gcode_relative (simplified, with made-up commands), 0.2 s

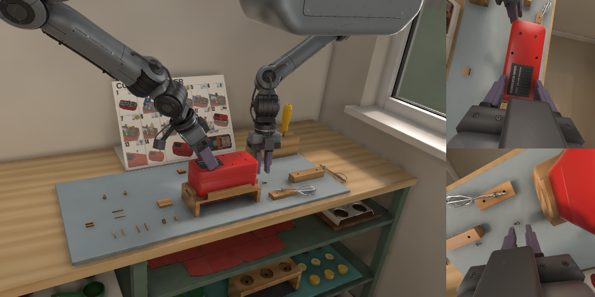R 282 -102 64, -15 2 -99, 17 99 0, 22. L 228 120 164, 2 -50 -87, -100 -5 0, 60. Base. Camera -599 491 642, 80 -41 -44, -42 -91 7

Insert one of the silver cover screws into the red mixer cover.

T1 G91 G1 X-3.2 Y2.3 Z0.7 A-0.3 B-2.2 C-18.0 S22.4
